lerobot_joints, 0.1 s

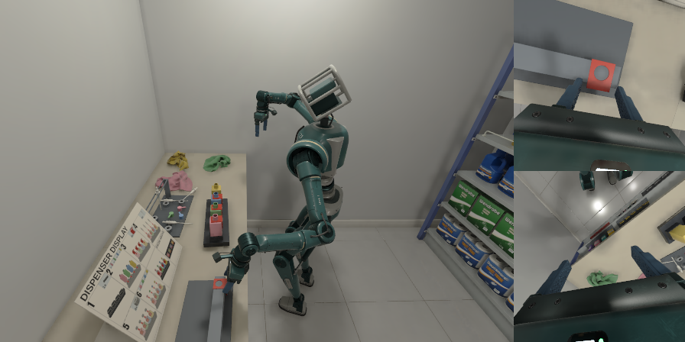R joints 112 34 -86 104 -68 101 -107, 401 -113 358, 0 0 -100, 0 100 0, 110. L joints -39 41 63 93 -120 80 -16, 197 686 71, 33 16 -93, 43 -90 0, 60. Torso joints 442. Base. Camera -108 1182 883, 33 -80 -50, -92 -40 4
{"right_j1.pos": 112.5, "right_j2.pos": 34.3, "right_j3.pos": -85.9, "right_j4.pos": 104.1, "right_j5.pos": -67.5, "right_j6.pos": 101.2, "right_j7.pos": -107.1, "right_grip.pos": 100, "left_j1.pos": -39.4, "left_j2.pos": 40.8, "left_j3.pos": 63.3, "left_j4.pos": 92.6, "left_j5.pos": -120.4, "left_j6.pos": 80.2, "left_j7.pos": -15.7, "left_grip.pos": 55, "t1.pos": 441.5, "forward.pos": 0.0, "left.pos": 0.0, "turn_left.pos": 0.0}

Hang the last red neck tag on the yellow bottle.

{"right_j1.pos": 112.5, "right_j2.pos": 34.3, "right_j3.pos": -85.9, "right_j4.pos": 104.1, "right_j5.pos": -67.5, "right_j6.pos": 101.2, "right_j7.pos": -107.1, "right_grip.pos": 100, "left_j1.pos": -39.3, "left_j2.pos": 40.5, "left_j3.pos": 63.1, "left_j4.pos": 92.5, "left_j5.pos": -120.3, "left_j6.pos": 79.9, "left_j7.pos": -15.9, "left_grip.pos": 55, "t1.pos": 441.5, "forward.pos": -0.1, "left.pos": 0.2, "turn_left.pos": 0.0}
